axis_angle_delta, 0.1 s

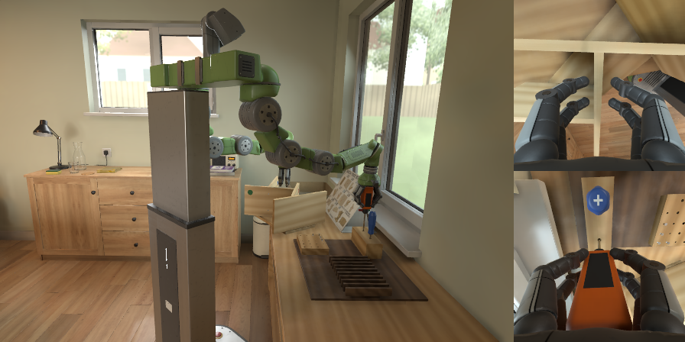R 645 -344 944, 4 4 -100, -71 70 0, 29, tips 19 -22 145, 18 23 144, -18 26 146, -18 -25 146. L 631 133 953, 0 0 -100, -85 -52 0, 30, tips 18 23 146, 18 -23 147, -18 -23 147, -18 23 146. Base. Camera -634 -906 1362, 69 69 -20, 71 -71 1

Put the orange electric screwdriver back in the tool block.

right position: -0.1 0.0 -0.4; rotation: -0.36 -0.87 -0.35 0.1; gripper: 1.4; thumb: -0.1 3.4 -1.8; index: 0.2 -4.9 -3.5; middle: 0.2 -5.1 -3.0; ring: 0.2 5.0 -3.1
left position: 0.0 0.0 0.0; gripper: 3.0; thumb: 0.0 0.0 0.0; index: 0.0 0.0 0.0; middle: 0.0 0.0 0.0; ring: 0.0 0.0 0.0
base: 0.0 0.0 0.0
